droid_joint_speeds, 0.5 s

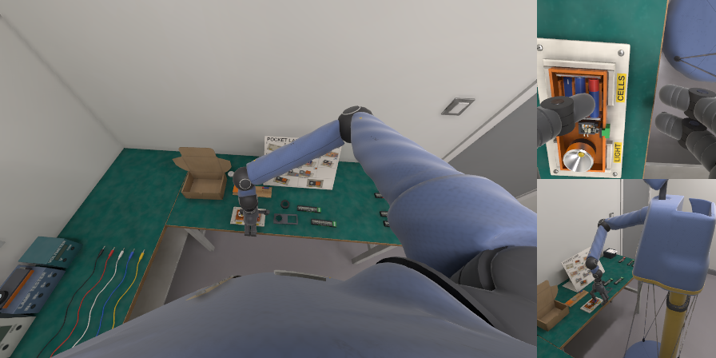R joints 72 14 -115 111 -68 -27 15, 476 42 36, 0 0 -100, -99 17 0, 60, tips 0 -42 168, 15 40 170, -15 40 170. Torso joints 890. Base. Head -5 55. Camera 129 -9 935, 57 -5 -82, -9 -100 0

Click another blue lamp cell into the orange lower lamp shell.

[-0.03, -0.01, -0.01, -0.01, 0.01, -0.03, 0.00, 0.60, 0.000, 0.000, 0.000, 0.000, 0.000, 0.000, 0.000, 0.000, 0.000, 0.000, 0.000, 0.000, 0.000, 0.00, 0.00]
